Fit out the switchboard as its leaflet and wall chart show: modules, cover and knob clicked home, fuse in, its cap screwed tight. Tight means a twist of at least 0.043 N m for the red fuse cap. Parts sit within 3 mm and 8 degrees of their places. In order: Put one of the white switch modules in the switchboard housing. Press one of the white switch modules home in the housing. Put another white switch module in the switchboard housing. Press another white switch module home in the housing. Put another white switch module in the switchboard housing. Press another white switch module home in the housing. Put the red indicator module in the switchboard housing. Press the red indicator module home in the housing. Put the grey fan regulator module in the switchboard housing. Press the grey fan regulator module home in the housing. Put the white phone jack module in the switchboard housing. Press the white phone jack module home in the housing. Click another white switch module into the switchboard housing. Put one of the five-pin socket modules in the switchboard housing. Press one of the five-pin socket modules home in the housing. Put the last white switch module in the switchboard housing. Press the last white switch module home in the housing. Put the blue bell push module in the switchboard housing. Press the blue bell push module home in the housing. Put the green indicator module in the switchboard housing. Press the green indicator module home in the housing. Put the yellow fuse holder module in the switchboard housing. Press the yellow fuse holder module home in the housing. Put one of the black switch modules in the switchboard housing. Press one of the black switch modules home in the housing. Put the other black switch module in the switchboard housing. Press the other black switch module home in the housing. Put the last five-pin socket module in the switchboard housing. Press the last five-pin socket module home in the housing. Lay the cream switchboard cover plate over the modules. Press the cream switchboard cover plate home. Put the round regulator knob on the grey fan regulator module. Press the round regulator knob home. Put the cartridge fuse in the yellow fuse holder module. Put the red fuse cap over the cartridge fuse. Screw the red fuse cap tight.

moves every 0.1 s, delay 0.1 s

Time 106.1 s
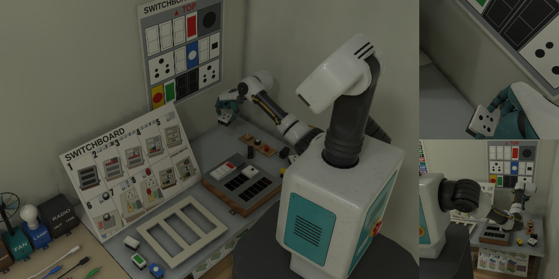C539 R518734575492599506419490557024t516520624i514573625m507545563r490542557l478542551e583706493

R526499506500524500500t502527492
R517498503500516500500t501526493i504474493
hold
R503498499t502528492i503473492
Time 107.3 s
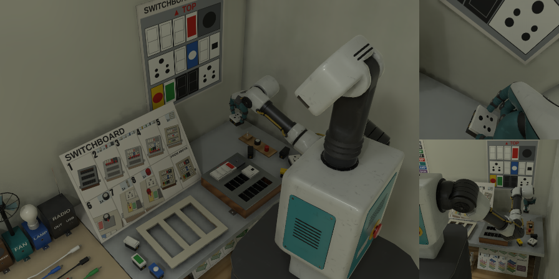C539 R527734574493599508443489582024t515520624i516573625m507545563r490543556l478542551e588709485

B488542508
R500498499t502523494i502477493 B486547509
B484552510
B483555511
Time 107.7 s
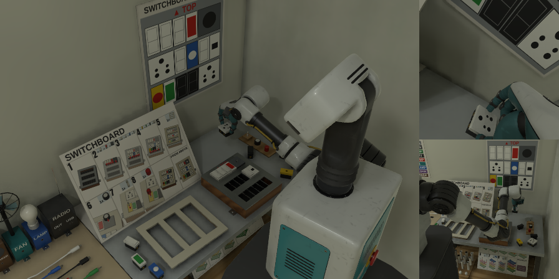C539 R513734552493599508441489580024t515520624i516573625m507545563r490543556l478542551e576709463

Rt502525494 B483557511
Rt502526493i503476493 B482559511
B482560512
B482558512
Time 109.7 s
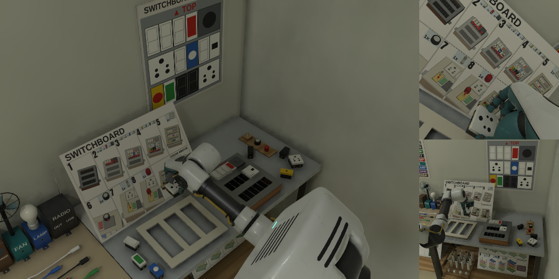C539 R475734481493599508436489576024t515520624i515573625m507545563r490543556l478542551e546709401

R530498511500528500500
R535498512501533500500
R539498514501538499500t503527493
R541498515500541499500
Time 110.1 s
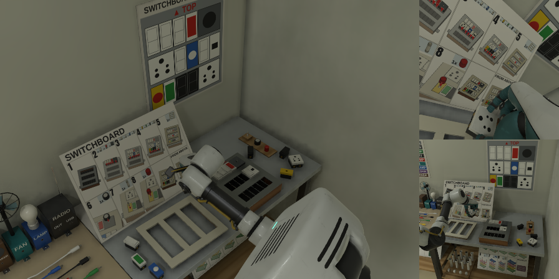C539 R486734485495599510467489594024t515520624i515573625m507545563r490543556l478542551e549710400

R542498516500542499500
R543498516500541499500
R543498515500541499500
R539497514500538500500
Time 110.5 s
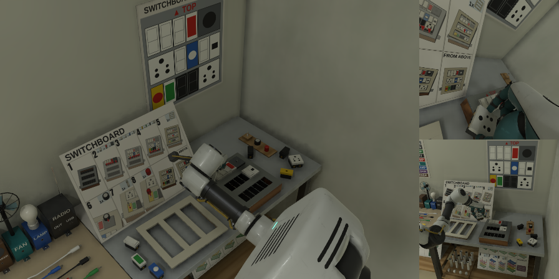C539 R503734492502599510522489597024t515520624i515573625m507545563r490543556l478542551e546709401

R535498512500535500500
R529503510500528499500
R522509507500522499500
R513514504500513499500
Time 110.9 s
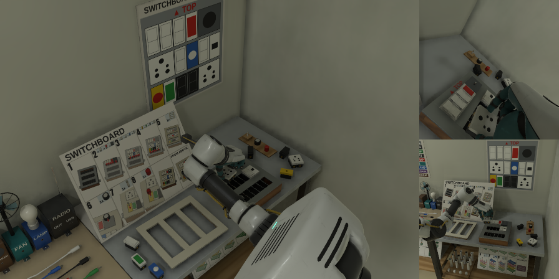C539 R518735498507599508567490574024t515520624i515573625m507545563r490543556l478542551e539703406

R506514501500506500500
R502509499
R501502498
hold
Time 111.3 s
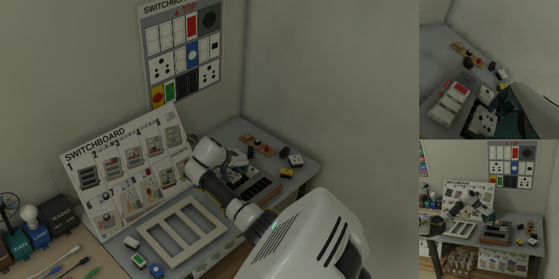C539 R521741499507599507573490568024t515520624i515573625m507545563r490543556l478542551e537702406

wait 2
R500498499
R500500499
R500502499
R501504499
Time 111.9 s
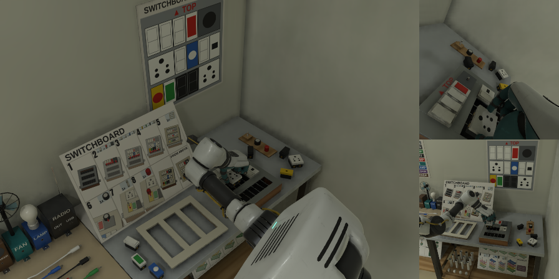C539 R521741499507599507573490568024t515520624i515573625m507545563r490543556l478542551e537702406

R500504499
R500504498
R500504498
R501504498
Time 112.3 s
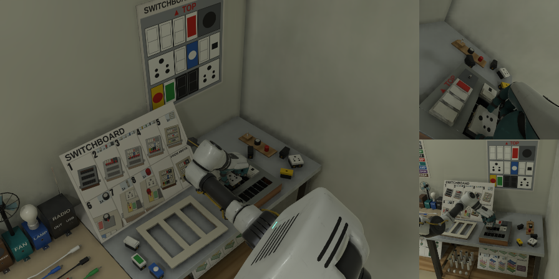C539 R521743499507599507573490568024t515520624i515573625m507545563r490543556l478542551e536703406

R501504499
R500504499
R500504498
R501504498
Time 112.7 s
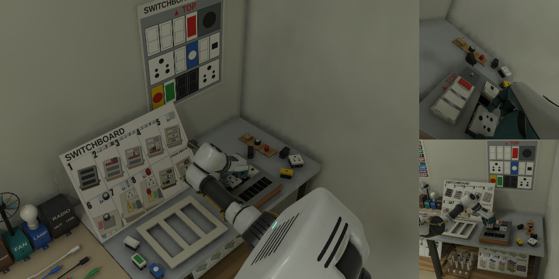C539 R521746499507599507573490568024t516519624i515573625m507545563r490543556l478542551e536703405

R501503498
hold
hold
R500500499t501518496i502484496
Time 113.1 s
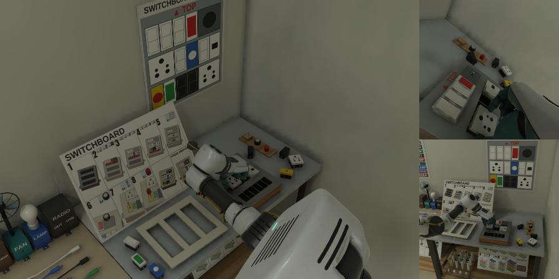C539 R521747499507599508573490568024t516520624i515573625m507545563r490543556l478542551e536703405

R500497499t500504499i500496499
R501495498t500498500i500501500
R501493498t500497500i500503500
R501486498t500493500i500506500m500500501r500500501l500500501
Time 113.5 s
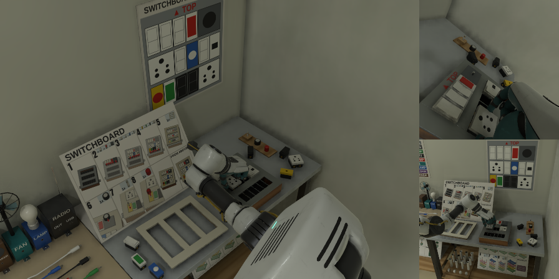C539 R521747499507599507573490568027t515518624i515574625m507545563r490543556l478542551e536703405

R499480497498500501500t500494500i500507500m500499505r500500503
R491483490489501511500t500496500i500504500m500498507r500499503l501498505
R483491483482501519500t499500500m500499507r500498507l500499503
R486502484485500516500t500501500m500500506l501497504
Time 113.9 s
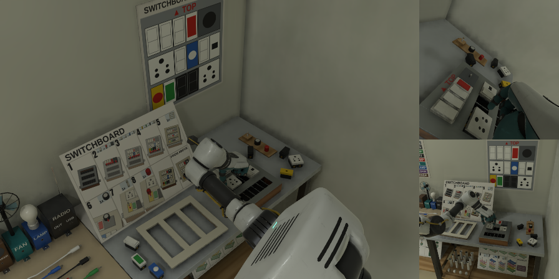C539 R519742497502600502573497568036t515511624i515581625m507544568r490542559l478541553e537702407

R493511490492499508500r500500503l501498503
R498514496r500500502l501499503
R499512497m500500501r500500502
R499511496
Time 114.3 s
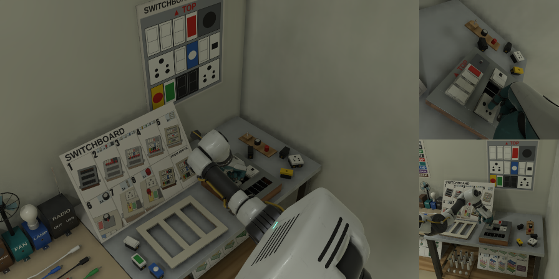C539 R515744494488599489572516567035t515512624i515581625m507544573r490541565l479538558e538700408

Ri500500501l500500501
hold
hold
Rl500501501
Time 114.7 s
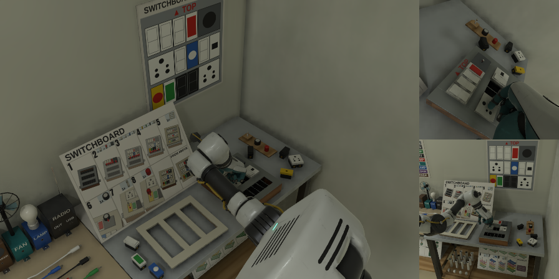C539 R515745494488599490572516568035t515512624i515581625m507543574r490540566l479538559e538700408

R499501496
R499495496
R494490493499496500500
R487485489500490500500
R478486483501484499500
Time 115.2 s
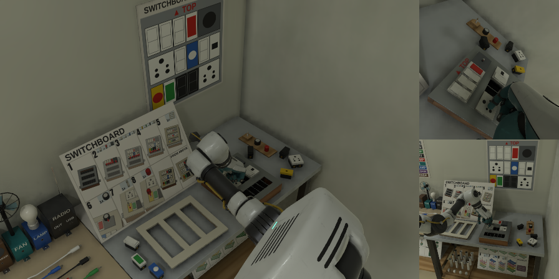C539 R514744493488599488571517569035t515512624i515581626m507543574r490540566l479539560e538701408

R471491478502479499500
R464497474502473499500
R458499471502469499500
R453499467503466499500
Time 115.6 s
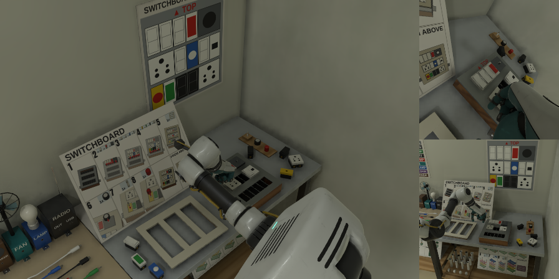C539 R503741485493599488549514586035t515512624i515581626m507543574r490540566l479539560e539706403

R450498464503464499500
R449498463503462500500
R448498462503461500500
R448499462504461501500
